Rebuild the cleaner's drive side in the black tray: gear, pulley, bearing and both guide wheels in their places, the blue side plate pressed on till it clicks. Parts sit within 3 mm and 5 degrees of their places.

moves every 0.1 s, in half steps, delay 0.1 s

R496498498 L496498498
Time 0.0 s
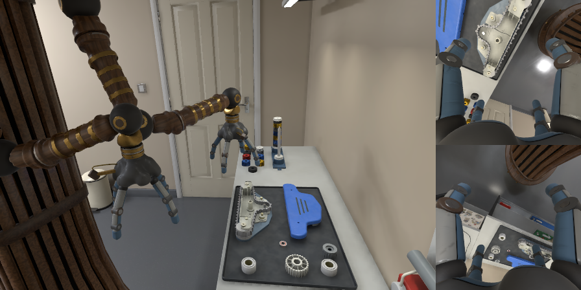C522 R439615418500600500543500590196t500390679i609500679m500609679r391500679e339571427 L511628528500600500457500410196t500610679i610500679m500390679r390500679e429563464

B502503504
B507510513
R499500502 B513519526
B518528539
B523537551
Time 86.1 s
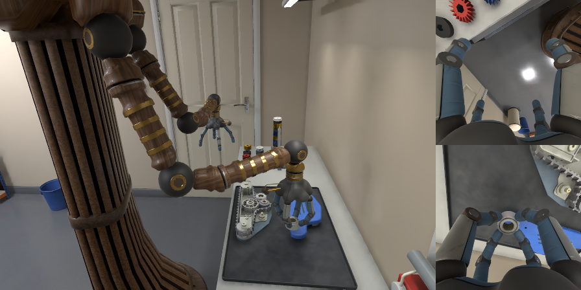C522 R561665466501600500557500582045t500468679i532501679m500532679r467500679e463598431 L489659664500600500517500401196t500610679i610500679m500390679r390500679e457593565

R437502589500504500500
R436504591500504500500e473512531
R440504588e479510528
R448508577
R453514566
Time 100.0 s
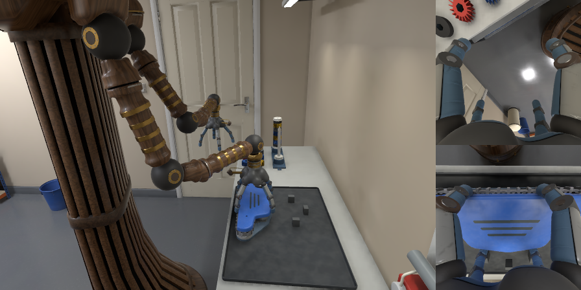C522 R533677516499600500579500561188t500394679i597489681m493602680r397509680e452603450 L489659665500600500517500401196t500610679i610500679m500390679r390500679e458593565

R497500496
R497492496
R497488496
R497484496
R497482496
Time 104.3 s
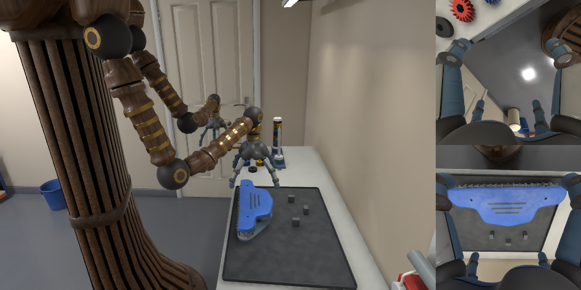C522 R533646516500600500578500562196t500370665i630500666m500630666r370501666e457602449 L489659665500600500517500401196t500610679i610500679m500390679r390500679e457593565

done
